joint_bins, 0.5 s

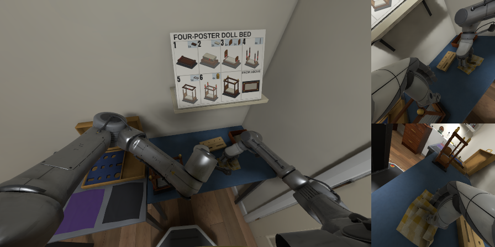R joints 18 39 -23 86 79 -80 -79, 525 -315 16, 0 0 -100, -10 100 0, 25, tips 16 33 133, 25 75 135, 7 74 134, -11 43 70. L joints 71 17 -96 129 27 -101 116, 414 -104 232, 0 0 -100, -98 20 0, 32, tips 15 -27 134, 25 -75 135, 7 -75 135, -11 -43 72. Torso joints 863. Base. Head -4 45. Camera 136 -7 784, 70 -5 -71, -7 -100 0

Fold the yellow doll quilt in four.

128 129 129 126 129 128 126 0 129 138 125 127 120 127 128 121 126 128 129 124 128 128 128 128 128 128 128 79 128 128 128 128 128 128 128 128 128 128 128 128 128 128 128 128 128 128
